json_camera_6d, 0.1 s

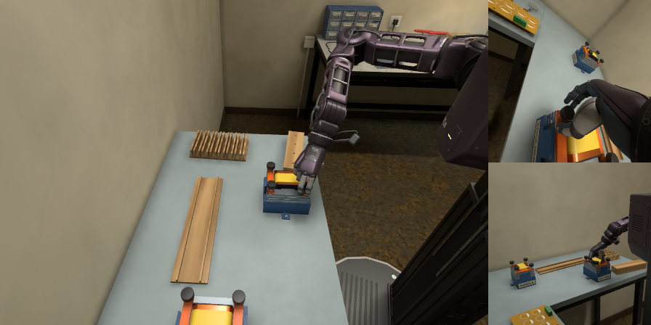R 178 64 761, 0 74 67, -55 55 -62, 35, tips 12 15 104, 21 63 105, 4 63 105, -8 34 51, -18 33 46. Base. Camera 662, 1 -75 -66
{"arm": {"position": [0.178, 0.064, 0.761], "rotation": [0.834, 0.371, -0.408, -0.552, 0.555, -0.623], "gripper": 0.035, "thumb": [0.012, 0.015, 0.104], "index": [0.021, 0.063, 0.105], "middle": [0.004, 0.063, 0.105], "ring": [-0.008, 0.034, 0.051], "little": [-0.018, 0.033, 0.046]}, "base": [0.000, 0.000, 0.000]}

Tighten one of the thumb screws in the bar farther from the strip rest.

{"arm": {"position": [0.176, 0.063, 0.760], "rotation": [0.965, 0.182, -0.189, -0.262, 0.639, -0.723], "gripper": 0.034, "thumb": [0.012, 0.015, 0.104], "index": [0.020, 0.062, 0.105], "middle": [0.004, 0.063, 0.105], "ring": [-0.009, 0.034, 0.052], "little": [-0.018, 0.033, 0.048]}, "base": [0.000, 0.000, 0.000]}
